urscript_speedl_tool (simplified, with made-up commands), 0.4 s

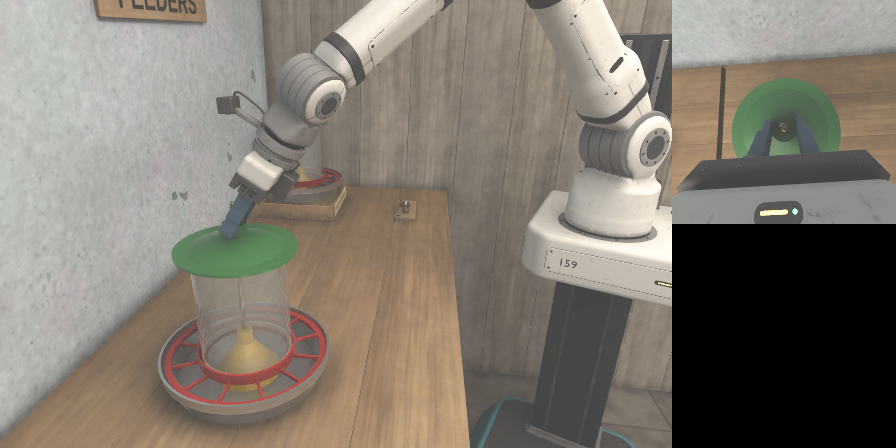R -151 252 639, -53 84 9, 16 0 99, 33. Base. Camera 1296, 0 37 93, 100 1 0

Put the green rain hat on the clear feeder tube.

speedl(in_tool([-0.001, 0.000, 0.001, 0.00, 0.00, 0.00]), a=5)
rq_move(139)
set_base([0.000, 0.000, 0.000])
